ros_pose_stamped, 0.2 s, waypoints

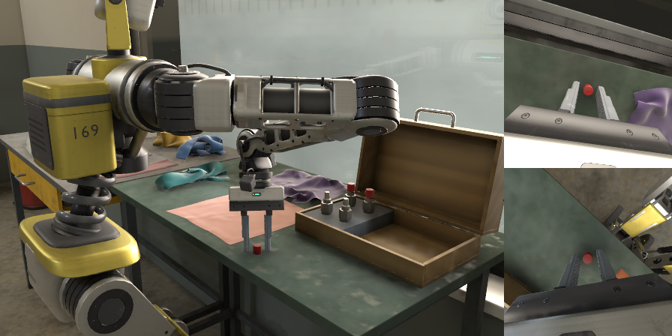R 223 -188 777, -15 -21 -97, -81 59 0, 32. L 656 286 777, 31 0 -95, 0 -100 0, 32. Base. Camera -343 -896 1207, 59 76 -28, 78 -62 -1
right_pose: {position: {x: 0.2232, y: -0.1882, z: 0.7773}, orientation: {x: 0.448, y: -0.885, z: 0.059, w: 0.117}}
right_gripper: {position: 0.0319}
left_pose: {position: {x: 0.6558, y: 0.2863, z: 0.7773}, orientation: {x: 0.988, y: -0.002, z: 0.155, w: 0.001}}
left_gripper: {position: 0.0322}
base: {forward: 0.0000, left: 0.0000, turn_left: 0.000}

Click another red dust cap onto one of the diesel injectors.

right_pose: {position: {x: 0.2232, y: -0.1882, z: 0.7774}, orientation: {x: 0.448, y: -0.885, z: 0.059, w: 0.117}}
left_pose: {position: {x: 0.6559, y: 0.2863, z: 0.7777}, orientation: {x: 0.988, y: -0.002, z: 0.156, w: 0.001}}
base: {forward: -0.0001, left: 0.0000, turn_left: 0.000}
